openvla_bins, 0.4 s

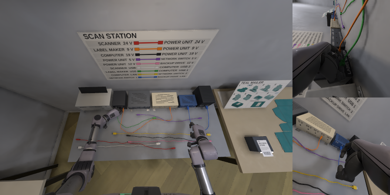R 334 245 731, 2 32 95, 19 -93 31, 13, tips 16 27 108, 23 66 110, 5 44 74, -11 40 66, -27 38 59. L -270 115 932, -1 -42 91, -98 19 8, 5, tips 15 -32 108, 22 -58 109, 5 -45 62, -12 -43 56, -28 -40 51. Base. Head 0 66. Camera 934, 0 -41 -91

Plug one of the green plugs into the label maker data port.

128 128 128 128 128 128 34 128 128 128 128 128 128 128 128 128 128 128 128 128 128 128 128 127 125 128 128 128 0 128 128 128 128 128 128 128 128 128 128 128 128 128 128 128 128 128 128 128 128
